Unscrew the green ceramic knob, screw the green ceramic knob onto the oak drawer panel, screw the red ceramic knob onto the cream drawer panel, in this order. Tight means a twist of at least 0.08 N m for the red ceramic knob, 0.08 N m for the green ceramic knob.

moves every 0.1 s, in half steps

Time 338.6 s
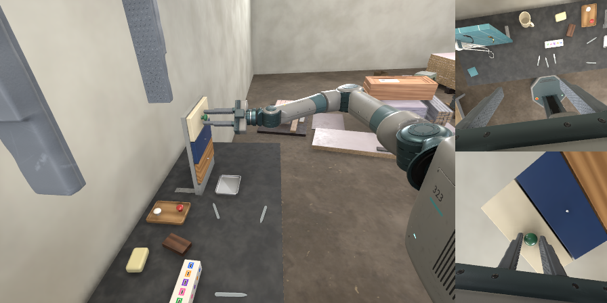C531 R468595482402500517486563423036e617590489 L476520294500600500517500599128e541494258

R501498496362500525500
R501498496362500525500e497504501
R501498498361500527500
R503496499370500525500
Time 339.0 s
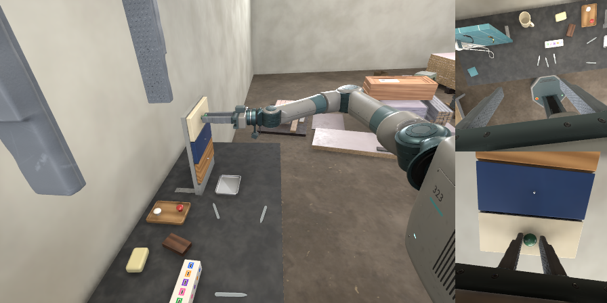C531 R468595481402500518483484403036e617591489 L476520294500600500517500599128e541494258

R503498499408500517500
R503496497451500509500
hold
R501498496496500501463
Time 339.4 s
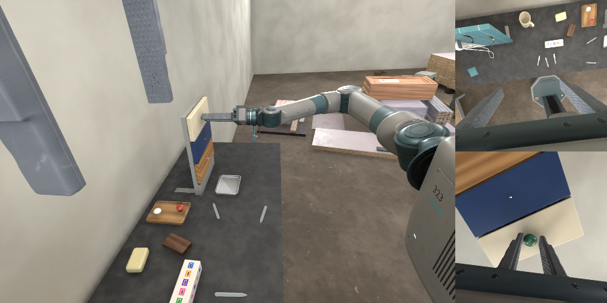C531 R468595481402500518485446417036e617591489 L476520294500600500517500599128e541494258

hold
R500494494
hold
R502494494509500499500
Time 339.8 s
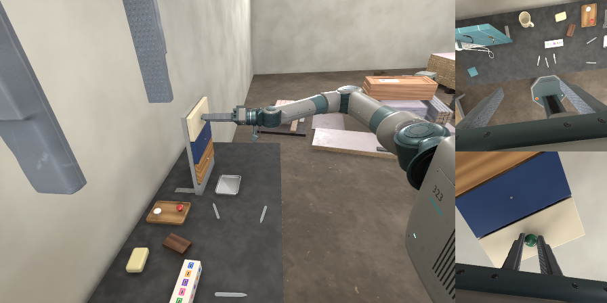C531 R468595482402500518485445418028e617591489 L476520295500600500517500599128e541494258

R502494494547500492500
R502494494589500485500
R502494494621500478500
R500494494636498476500
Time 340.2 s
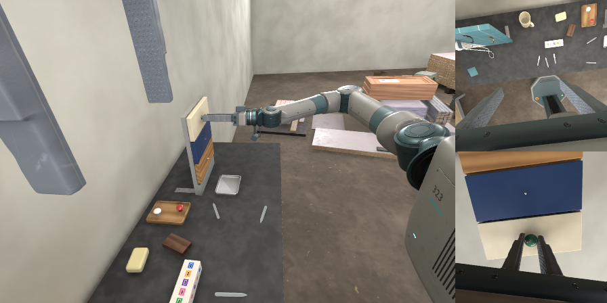C531 R468595482402500518482483403028e617591489 L476520294500600500517500599128e541494258

R500494494641498474500e496490501 Le493502508
R500494494641498474500
R500494494641498474500
R501494492641498474500
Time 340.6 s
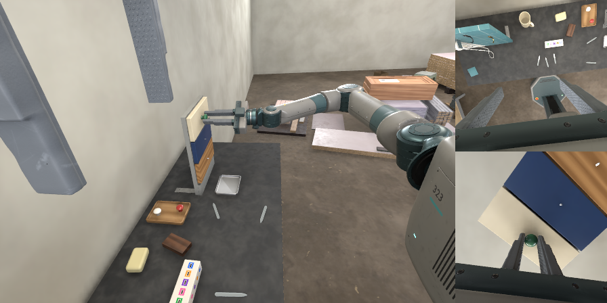C531 R468595482402500518486561422028e617589489 L476520294500600500517500599128e541494258

R501494492641498474500
R501494492641498474500
R501494492641498474500
R501494492641498474500
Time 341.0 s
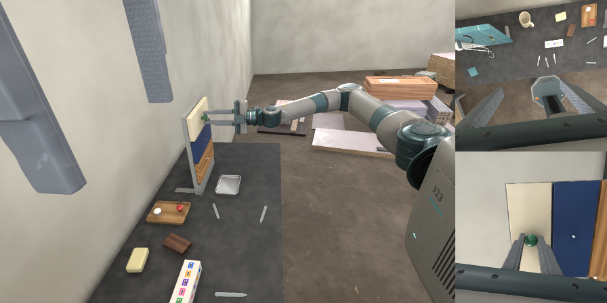C531 R468595482402500518499600492028e617589489 L476520295500600500517500599128e541494258

R501496492641498474500
R501496492641498474500
R501496492641498474500
R501496492641498472500
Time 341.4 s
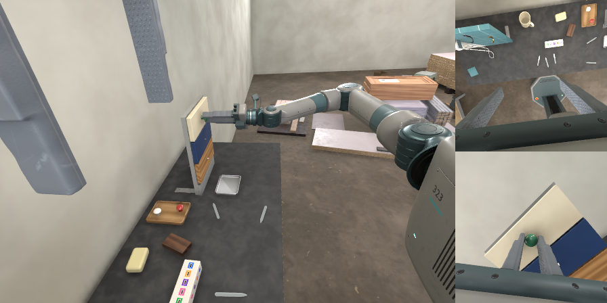C531 R468595482402500518513573567028e617588489 L476520294500600500517500599128e541494258

R501496492641498472500e496490501 Le493502508
R501496492641498472500e495490503
R500496494641498474500e496492501
R500496494641498474500
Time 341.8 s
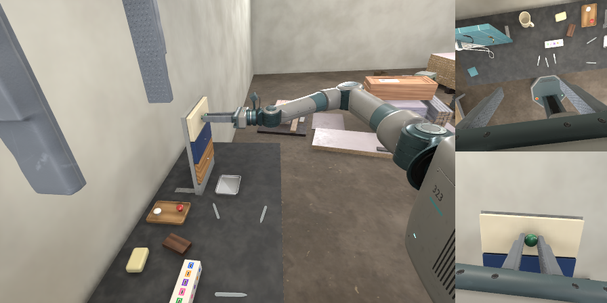C531 R468595482402500518518498598028e617587489 L476520294500600500517500599128e541494258

R500496494641498474500
R500496494641498474500
R500496494641498474500
R500496494634498476500
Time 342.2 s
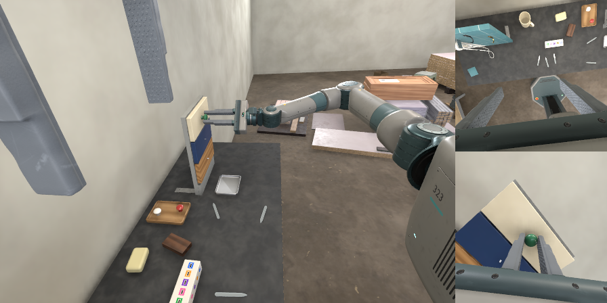C531 R468595482402500519512425565028e617587489 L476520294500600500517500599128e541494258

R500496494596498483500
hold
hold
hold
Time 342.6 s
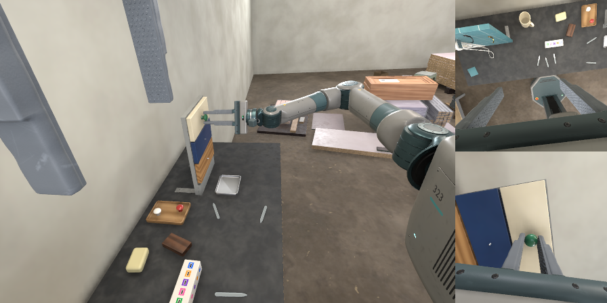C531 R468595482402500519506405529028e617586489 L476520294500600500517500599128e541494258

hold
hold
R500496494458498507514
R500496494411498515508
R501496496377500523500
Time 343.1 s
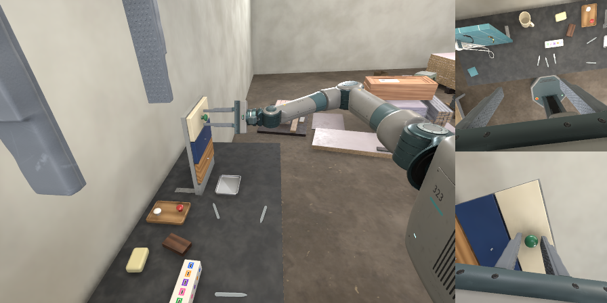C531 R468595481402500518509413548037e617587489 L476520294500600500517500599128e541494258

R503498499366500524500e498498499 Le494504504
R503496499362500525500
R503494499361500527500
R503498497362500525500
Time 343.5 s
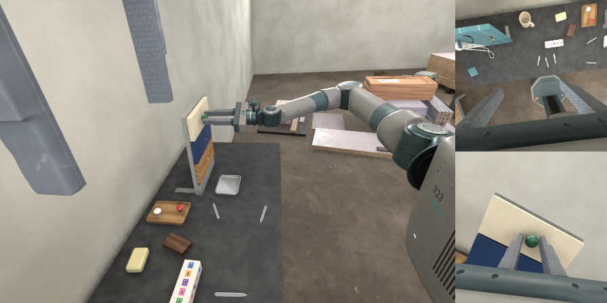C531 R468595481402501518517476596036e617587489 L476520294500600500517500599128e541494258

R503498497362500525500
R501496496362500525500
R501496498361502527500
R501496498361502527500
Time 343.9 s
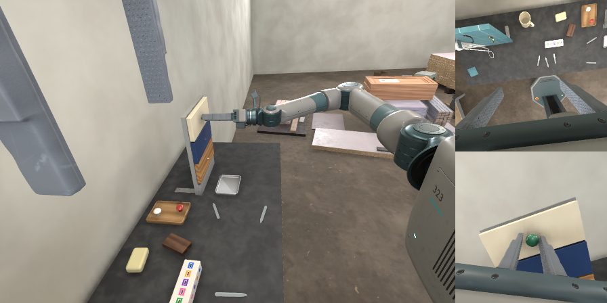C531 R468595481401501517516547587036e617588489 L476520294500600500517500599128e541494258

R501498496361500527500
R503498497362500525500
R503496497362500525500
R503496499362500525500
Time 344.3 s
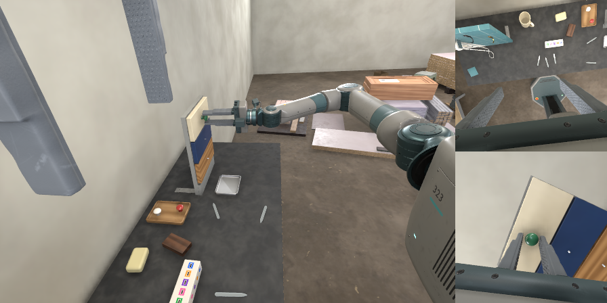C531 R468595481402500517503599515036e617589489 L476520294500600500517500599128e541494258

R501496498361500527500e495502503
R501496498361500527500
R501496496361500527500
R503498497362500525500
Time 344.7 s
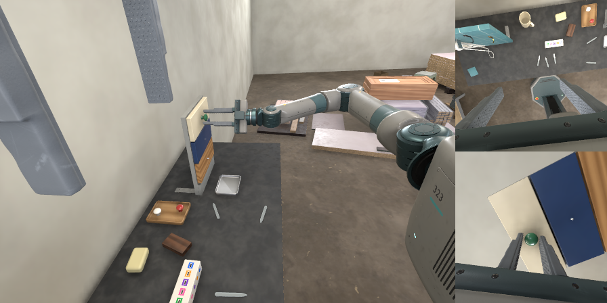C531 R468595482402500517489577438036e617589489 L476520294500600500517500599128e541494258

R503498497362500525500
R503496499362500525500
R501496498362500525500
R501496498362500525500e495502503
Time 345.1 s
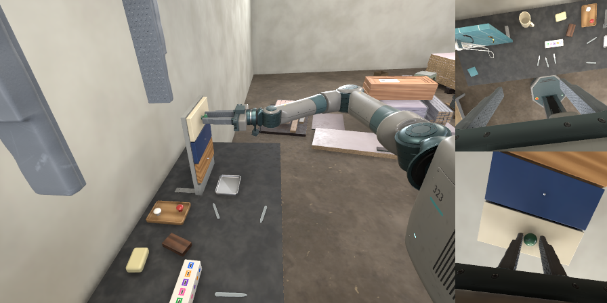C531 R468595482402500518482505402036e617591489 L476520294500600500517500599128e541494258

R501496496361500527500
R503496497361500527500
R503498497370500525500
R503498499408500517500
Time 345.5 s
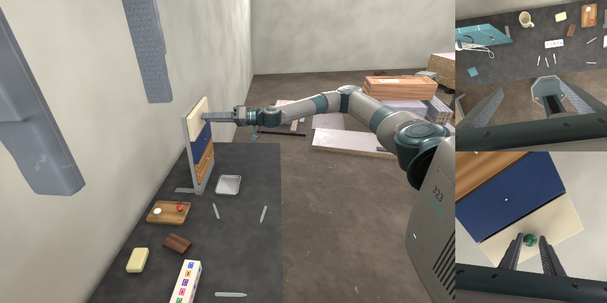C531 R468595481402500518487430429036e617591489 L476520294500600500517500599128e541494258

R501498498451500509500
R501496498
R501496496496500501463
hold
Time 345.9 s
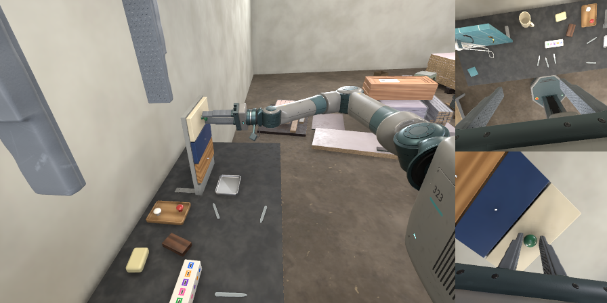C531 R468595482402500518490416446030e617591489 L476520294500600500517500599128e541494258

hold
hold
R504494495509500499500
R504494495547500492500
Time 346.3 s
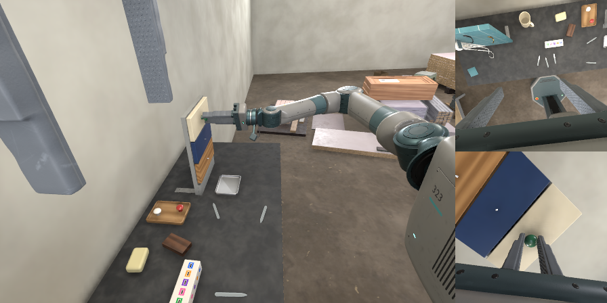C531 R468595482402500518490417445028e617591489 L476520295500600500517500599128e541494258

R504494495589500485500
R504494495621500478500
R502494494634500476500
R502492494640498476500
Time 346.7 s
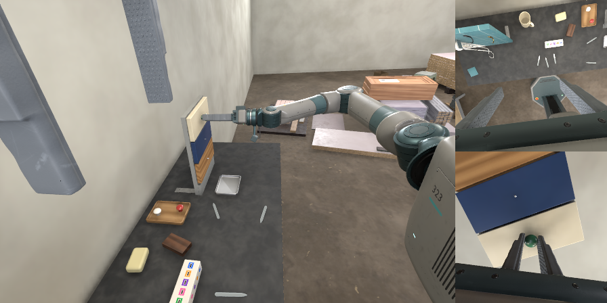C531 R468595482402500518484454413028e617591489 L476520295500600500517500599128e541494258

R502492494641498474500e497492501
R502492492641498474500e497490501
R502492492641498474500e496490501 Le494504506
R502492492642498476500
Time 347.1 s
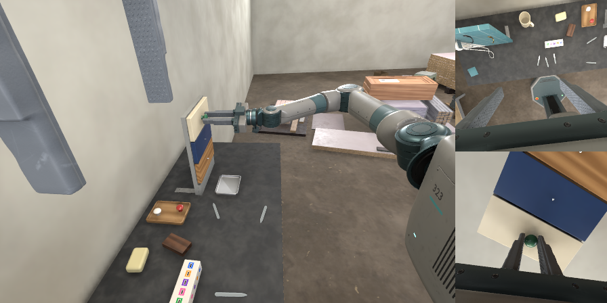C531 R468595482402501518484544412028e617589489 L476520295500600500517500599128e541493257

R502492492642498476500
R503492490641498474500
R501494490641498474500
R501494490641498474500
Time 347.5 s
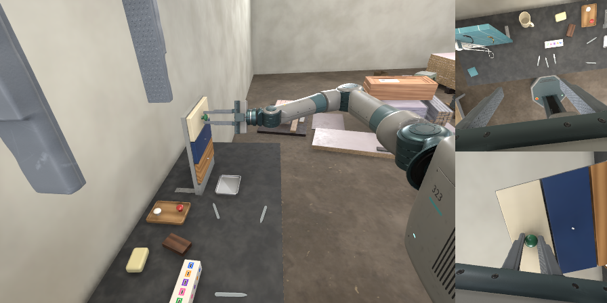C531 R468595482402500519495596472028e617589489 L476520295500600500517500599128e541494258

R501494490641496474500
R501496490641496474500
R501496490641498474500
R501496490641498474500
